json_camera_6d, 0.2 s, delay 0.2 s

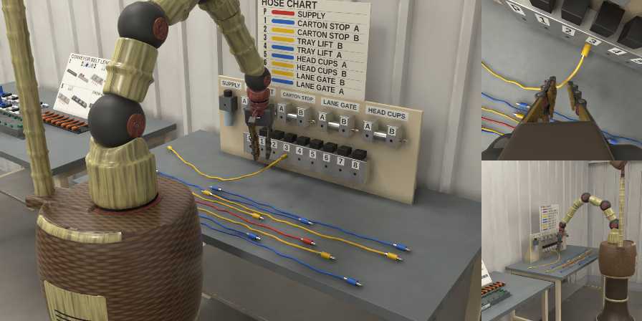R 72 -26 1856, 7 84 54, 97 8 -24, 25. Base. Camera 805, -2 -92 -38
{"arm": {"position": [0.072, -0.026, 1.856], "rotation": [0.247, -0.538, 0.806, 0.967, 0.078, -0.244], "gripper": 0.025}, "base": [0.000, 0.000, 0.000]}

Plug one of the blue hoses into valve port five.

{"arm": {"position": [0.032, -0.014, 1.848], "rotation": [-0.073, -0.537, 0.840, 0.997, -0.049, 0.055], "gripper": 0.025}, "base": [0.000, 0.000, 0.000]}
